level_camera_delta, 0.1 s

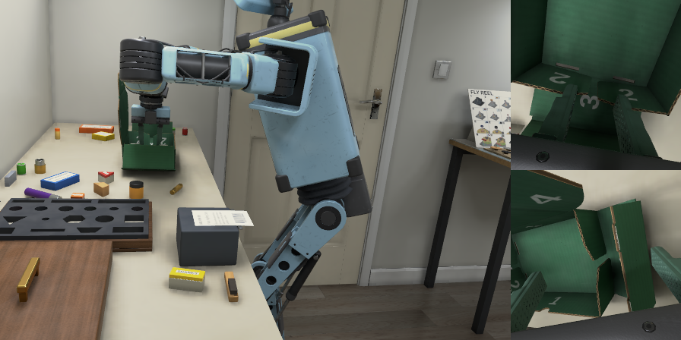R -353 310 1635, -13 90 -41, -17 39 91, 110. L -290 355 1371, 0 100 0, 98 0 19, 39. Base. Camera 434, 2 28 96, 100 -9 0

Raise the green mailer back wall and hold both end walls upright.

R497546498495500499500 L497513498500500500502 B500500500
